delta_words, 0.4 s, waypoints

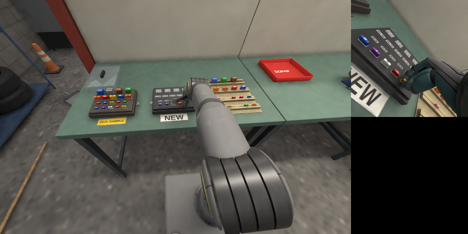R 54 455 453, 2 100 7, -9 -6 99, 3, tips 13 31 104, 21 47 106, 5 47 105. Base. Camera 504, 0 78 62, 100 0 0

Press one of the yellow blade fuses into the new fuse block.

R right 31 up 30 away 7 tipaway 0 open 12t500495500i499507499m500506499 B500499501
